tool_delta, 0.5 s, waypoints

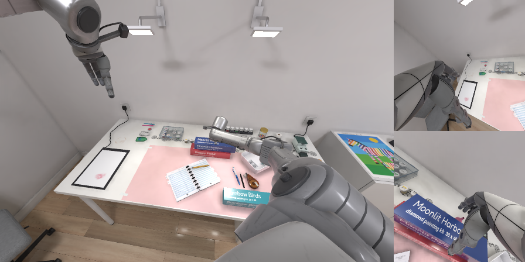R 132 712 767, 0 100 0, 15 0 99, 97, tips 9 -5 134, 25 107 135, 6 108 136, -11 108 132. L -297 206 471, 0 100 0, 60 0 -80, 104, tips 9 10 133, 25 -112 135, 6 -113 135, -11 -113 131. Camera 877, 0 65 76, 100 0 0

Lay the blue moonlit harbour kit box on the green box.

R503497556500500499491t500506501i499495500m500497500r500494500 L500499500500500500500
